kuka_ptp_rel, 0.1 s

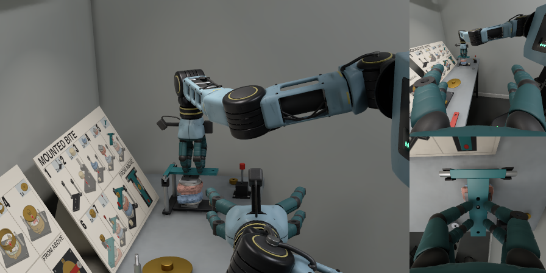R joints 76 14 87 74 -75 -92 30, 367 -629 118, 0 1 -100, -45 -89 -1, 16, tips 19 -15 129, 19 17 129, -19 17 129, -19 -15 129. L joints 38 23 -22 86 -60 92 -156, 450 41 299, -34 -94 -7, -94 34 0, 112, tips 19 66 131, 19 -66 131, -19 -66 131, -19 66 131. Torso joints 749. Base. Camera 754 843 679, -26 -92 -30, -96 28 -3

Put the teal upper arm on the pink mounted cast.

R: PTP_REL {A1 -0.23, A2 -0.08, A3 0.20, A4 0.03, A5 0.18, A6 0.21, A7 0.00}
R: GRIP(1.2)
